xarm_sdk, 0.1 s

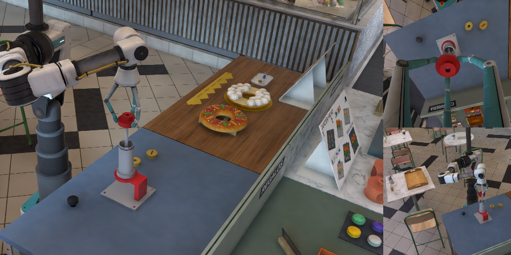R 479 -195 336, 0 0 -100, 85 53 0, 59, tips 0 -34 198, 32 19 199, -32 20 199. Base. Camera 1108 -1410 1170, -26 81 -53, 93 36 9
arm.set_servo_cartesian([479.0, -195.2, 335.9, -179.9, 0.1, 121.8])
arm.set_gripper_position(288)
arm.move_thumb(0.0, -33.6, 198.3)
arm.move_index(31.7, 18.8, 199.2)
arm.move_middle(-31.9, 19.7, 199.3)
base.move(0.0, 0.0, 0.0)

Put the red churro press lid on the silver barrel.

arm.set_servo_cartesian([473.6, -183.1, 316.5, -179.9, -0.4, 124.8])
arm.set_gripper_position(216)
arm.move_thumb(0.0, -7.8, 191.4)
arm.move_index(-2.9, -2.2, 187.4)
arm.move_middle(3.2, -1.8, 187.6)
base.move(0.0, 0.1, 0.0)
